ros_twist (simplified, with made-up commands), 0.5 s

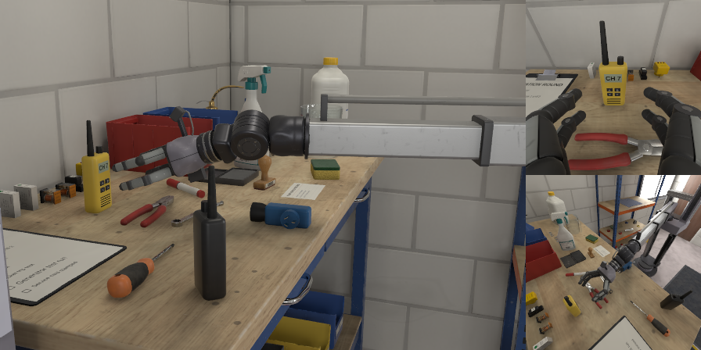R 1243 269 989, 94 7 -33, 7 -100 0, 88, tips 19 -52 146, 18 51 146, -18 52 146, -18 -52 146. Camera 649 1218 1256, 32 -92 -24, -94 -33 1

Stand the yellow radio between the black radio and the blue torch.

twist: {linear: {x: 0.090, y: 0.004, z: -0.005}, angular: {x: 0.00, y: 0.02, z: -0.01}}
gripper: {position: 0.075}
thumb: {thumb_x: 0.000, thumb_y: 0.014, thumb_z: 0.000}
index: {index_x: 0.000, index_y: -0.013, index_z: 0.000}
middle: {middle_x: 0.000, middle_y: -0.010, middle_z: 0.000}
ring: {ring_x: 0.000, ring_y: 0.010, ring_z: 0.000}
